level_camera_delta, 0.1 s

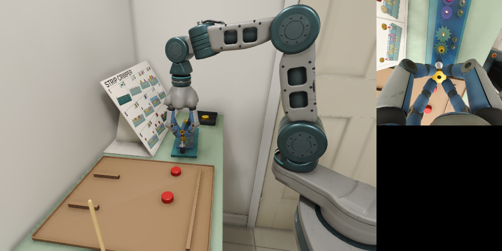R -21 332 640, 0 100 0, 74 0 -67, 22, tips 0 -21 156, 21 0 156, 0 20 156, -20 0 156. Base. Camera 1232, 0 44 90, 100 0 0

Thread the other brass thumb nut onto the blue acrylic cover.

R500519500500494500485t500507497i488501494m502488494r513501493 B500500500
